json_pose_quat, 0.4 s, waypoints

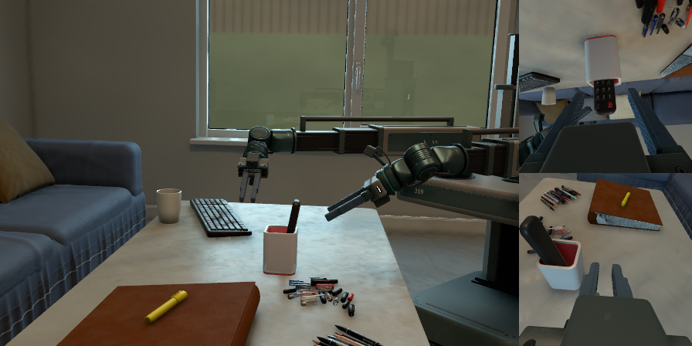R 732 -318 614, 62 59 -51, 70 -72 1, 18. L 645 -102 606, 53 -64 -55, 77 64 0, 62. Camera 1614 821 928, -62 -77 -17, -78 63 2
{"right": {"position": [0.732, -0.318, 0.614], "rotation": [0.182, -0.806, -0.329, -0.458], "gripper": 0.018}, "left": {"position": [0.645, -0.102, 0.606], "rotation": [0.429, 0.373, 0.798, -0.202], "gripper": 0.062}}

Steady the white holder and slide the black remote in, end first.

{"right": {"position": [0.733, -0.321, 0.614], "rotation": [0.182, -0.806, -0.328, -0.458]}, "left": {"position": [0.644, -0.101, 0.606], "rotation": [0.428, 0.373, 0.798, -0.202]}}
